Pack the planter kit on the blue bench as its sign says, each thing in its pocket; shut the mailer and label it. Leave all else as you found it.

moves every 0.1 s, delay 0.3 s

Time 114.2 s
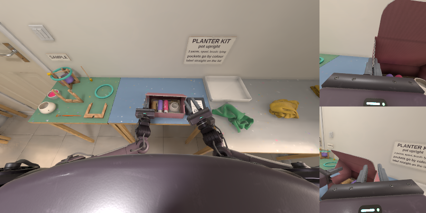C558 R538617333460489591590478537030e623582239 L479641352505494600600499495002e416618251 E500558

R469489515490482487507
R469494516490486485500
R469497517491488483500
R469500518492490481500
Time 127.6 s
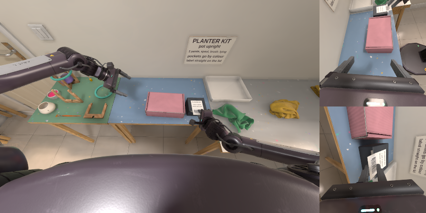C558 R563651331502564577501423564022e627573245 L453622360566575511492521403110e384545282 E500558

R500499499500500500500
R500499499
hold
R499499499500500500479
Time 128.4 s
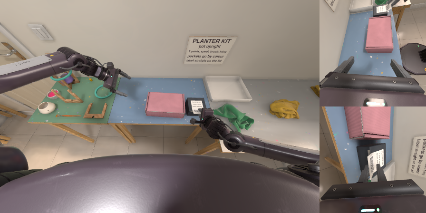C558 R563649331502564577501423564022e627571245 L453622360566575511492521403110e384545282 E500558

hold
hold
hold
R500493501
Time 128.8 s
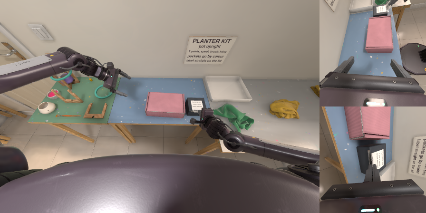C558 R563649331502564577501423564000e627571245 L453622360566575511492521403110e384545282 E500558

R500487504
R500481507
R500479509
R500479510
R499479510
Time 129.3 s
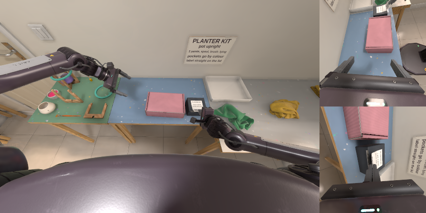C558 R563647332502564577501423564000e628570245 L453622360566575511492521403110e384545282 E500558

R500478509
R500477508
R495475507
R489477505
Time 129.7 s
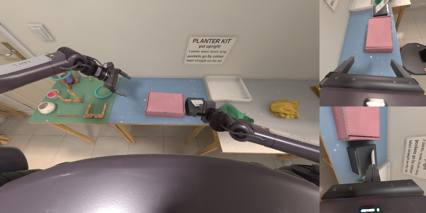C558 R563637337502564577501423564000e629566245 L453622360566575511492521403110e384545282 E500558

R477485506500501500500
R465492508
R458496509500501500500
R456499509500502500500
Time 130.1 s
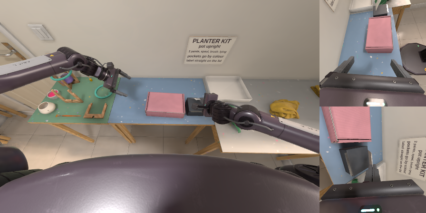C558 R561627341502564577501423564000e629564247 L453622360566575511492521403110e384545282 E500558

R455499509
R455498509500501499500
R455498509500502500500
R455499508
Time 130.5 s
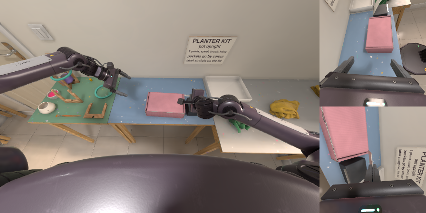C558 R543625345503564577503423564000e618582261 L453622360566575511492521403110e384545281 E500558

R457499508500501500500
R460500508500501500500
R472502505
R486505502
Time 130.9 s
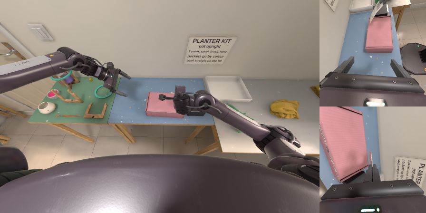C558 R523624349505564577504423564000e600598273 L453622360566575511492521403110e384545281 E500558

R496505500
R501504499500500500500
hold
hold
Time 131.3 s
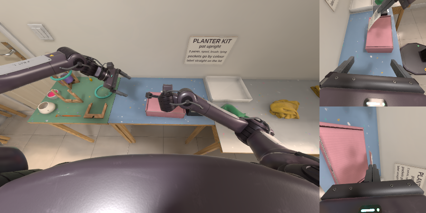C558 R511626352506564577505423564000e589600281 L453622360566575511492521403110e384545281 E500558

hold
hold
hold
R501499498
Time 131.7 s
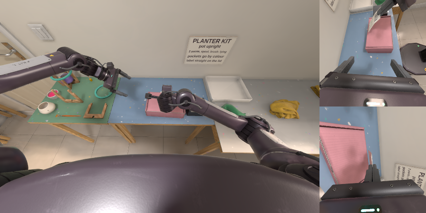C558 R510627352507564577504423564000e589599282 L453622360566575511492521403110e384545281 E500558

hold
hold
hold
R501504498
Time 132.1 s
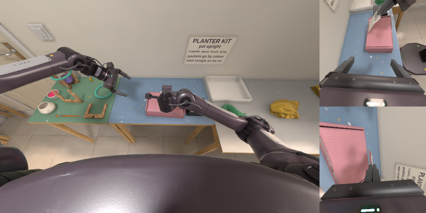C558 R510627352507564576504423564000e589599281 L453622360566575511492521403110e384545281 E500558

R502509497
R502514497
R501517496
R501517492
R500515488
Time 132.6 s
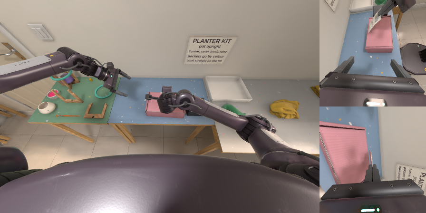C558 R510628352507564576505423564000e590597282 L453622360566575511492521403110e384545281 E500558

R500514487
R500515487
R500517489
R500517491
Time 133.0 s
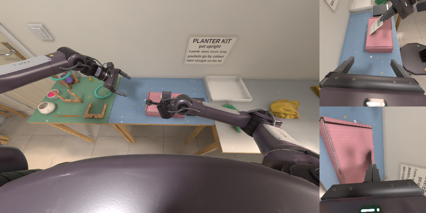C558 R510636349507564577504423564000e592592286 L453622360566575511492521403110e384545281 E500558

R500516493
R501514495
R501509497
R501506498
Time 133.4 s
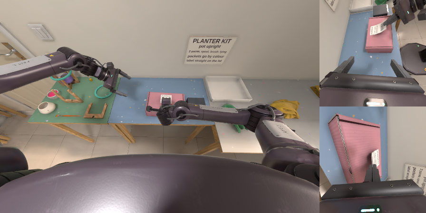C558 R510643345507564577505423564000e592588289 L453622360566575511492521403110e384545281 E500558

R501503498
hold
hold
hold
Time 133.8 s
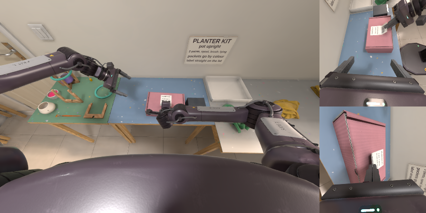C558 R510648343507564577505423564000e591586291 L453622360566575511492521403110e384545281 E500558

R501499499500500500512
hold
hold
hold
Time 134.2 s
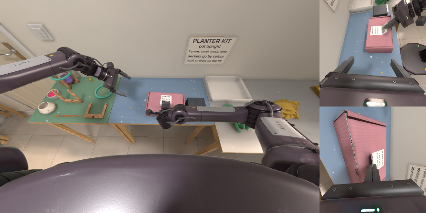C558 R510649343506564577505423564000e591586292 L453622360566575511492521403110e384545281 E500558

hold
hold
hold
hold
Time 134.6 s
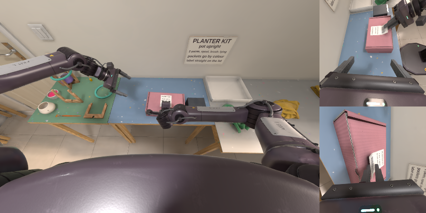C558 R510649343506564576505423564012e591586291 L453622360566575511492521403110e384545281 E500558

R500497496
R500493492
R500490489
R500487489
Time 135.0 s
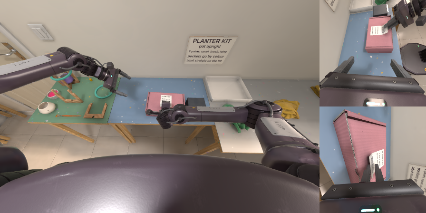C558 R510649343507564576505423564012e591586291 L453622360566575511492521403110e384545281 E500558

R500486494498499502500
R500487501494498504503
R500494506489497507500e501534468
R500501509486496509500e491537468
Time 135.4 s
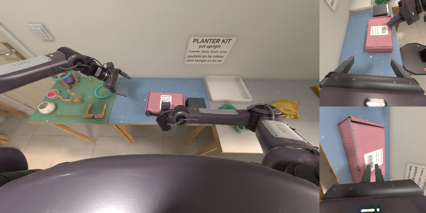C558 R509644339506565576505424564012e592588289 L453622360566575511492521403110e384545281 E500558

R500504511485496511497e482531476
R501506513481495513500e477521491
R501506514478494515493e478506508
R500506513476494515500e486491522
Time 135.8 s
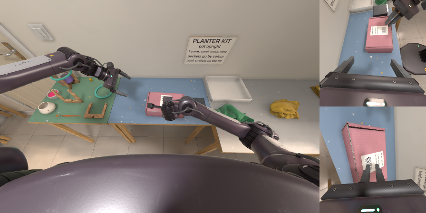C558 R509643342496575566508435575015e592601276 L453622360566575511492521403110e384545281 E500558

R500504513476494515500e495478531
R500503512477494515500e499473532
R501504510480494514500e497474528
R500506506487496509500e496483518
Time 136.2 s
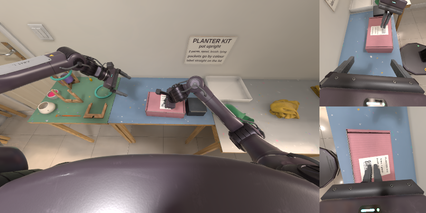C558 R509646348474589537512465593006e584605278 L453622360566575511492521403110e384545281 E500558

R500509501494498504500e497492508
R500510499498500502504e499496503
R501508499500500501504e501497502
R501506499501500500504e501497503
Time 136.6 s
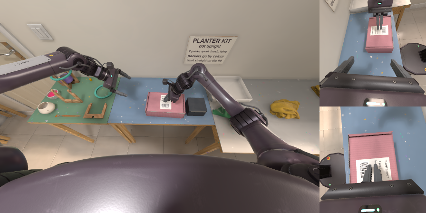C558 R508648352455589508508495600006e584595288 L453622359566575511492521403110e384545281 E500558

R501503499501500500517e501496503
hold
R501503498
hold
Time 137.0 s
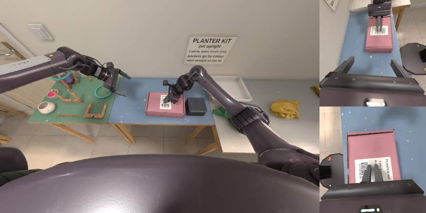C558 R508652353453588507508497600009e585594289 L453622359566575511492521403110e384545281 E500558

R501503496499500499500
hold
R500503497500500499520
hold
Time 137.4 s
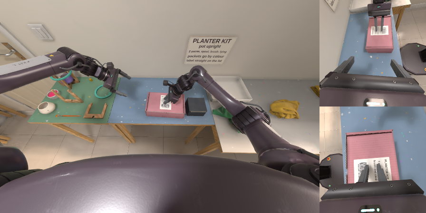C558 R508652353453588507508496600023e585593289 L453622360566575511492521403110e384545281 E500558

hold
R501503496
R501503496500499500519
hold
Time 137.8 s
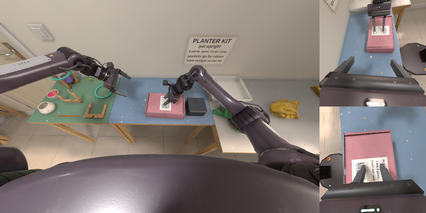C558 R508652353454588507509496600042e585593289 L453622359566575511492521403110e384545281 E500558

hold
hold
R501504497500500499520
hold
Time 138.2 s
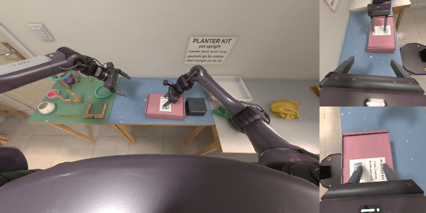C558 R508652353453588507508497600061e585593289 L453622359566575511492521403110e384545281 E500558

R500504496
hold
R500504496500499500520
hold
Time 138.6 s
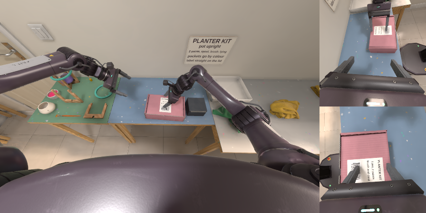C558 R508652353453588507508497600081e585593289 L453622360566575511492521403110e384545281 E500558

hold
R500504497501500499500
hold
hold
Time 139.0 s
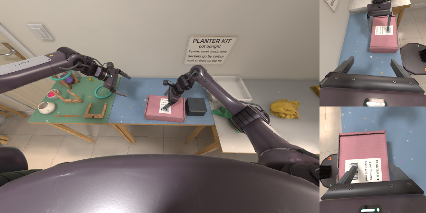C558 R508652353453588506508497600100e585593290 L453622360566575511492521403110e384545281 E500558

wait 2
R501492497501500500506e503494503
R503480496501500500510e509487505
R512470494504500500500e522482501
R524471488507500499500e536479492
R536474483510500499500e545480479
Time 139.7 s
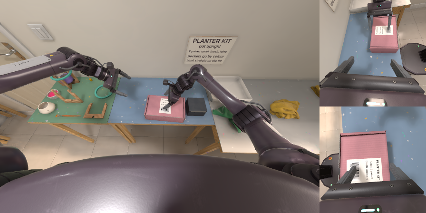C558 R509651352453588506508498600101e586592290 L453622359566575511492521403110e384545281 E500558

R544478479511500499500e547484467
R547480478511500500500
R545481479511500500500
R538483483510499499500
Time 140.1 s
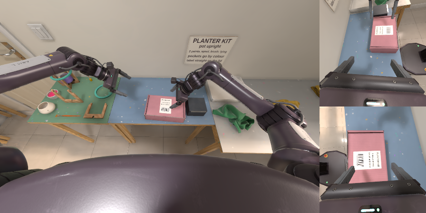C558 R521638347455588517508485599110e601583285 L453622359566575511492521403110e384545281 E500558

R530487486508499499500
R520491491505500500500
R511495495503500500500
R505498497
